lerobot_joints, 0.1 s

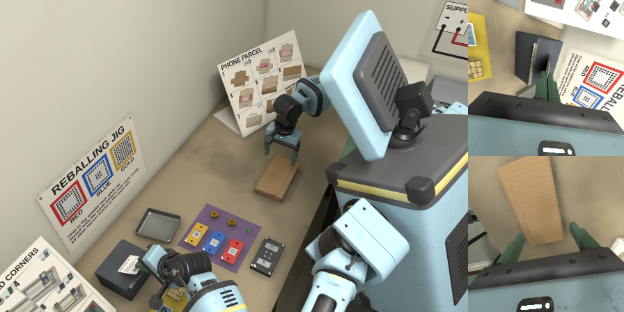R joints 122 14 -93 95 94 -85 -28, 473 3 82, -2 5 -100, 95 33 0, 90. L joints 136 115 -108 125 51 -49 133, 424 594 123, 74 27 -62, 58 21 79, 0. Torso joints 376. Base. Camera -82 732 1017, 51 -47 -72, -67 -74 0
{"right_j1.pos": 122.4, "right_j2.pos": 14.3, "right_j3.pos": -93.2, "right_j4.pos": 95.5, "right_j5.pos": 94.1, "right_j6.pos": -84.7, "right_j7.pos": -28.1, "right_grip.pos": 82, "left_j1.pos": 135.7, "left_j2.pos": 114.8, "left_j3.pos": -107.5, "left_j4.pos": 124.7, "left_j5.pos": 50.5, "left_j6.pos": -49.2, "left_j7.pos": 132.9, "left_grip.pos": 0, "t1.pos": 375.9, "forward.pos": 0.0, "left.pos": 0.0, "turn_left.pos": 0.0}

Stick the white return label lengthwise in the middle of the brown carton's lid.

{"right_j1.pos": 122.4, "right_j2.pos": 14.3, "right_j3.pos": -93.2, "right_j4.pos": 95.5, "right_j5.pos": 94.1, "right_j6.pos": -84.7, "right_j7.pos": -28.1, "right_grip.pos": 82, "left_j1.pos": 135.5, "left_j2.pos": 113.9, "left_j3.pos": -103.7, "left_j4.pos": 124.3, "left_j5.pos": 54.0, "left_j6.pos": -51.8, "left_j7.pos": 131.1, "left_grip.pos": 0, "t1.pos": 375.7, "forward.pos": 0.1, "left.pos": 0.0, "turn_left.pos": 0.0}
